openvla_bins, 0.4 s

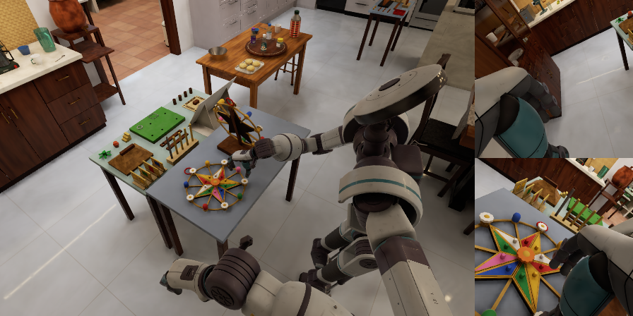R 12 69 1524, -4 68 73, -82 -44 37, 75, tips 21 10 153, 34 105 155, 9 105 154. L -115 338 729, -2 69 72, 95 23 -20, 50, tips 21 -23 153, 34 -93 155, 9 -93 155. Base. Camera 2085, -2 -70 -71

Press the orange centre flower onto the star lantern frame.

167 116 98 127 138 137 161 128 128 128 128 128 128 128 128 128 128 128 128 128 128 128 108 128 128 128 128 128 128 128 128 128 128 128 128
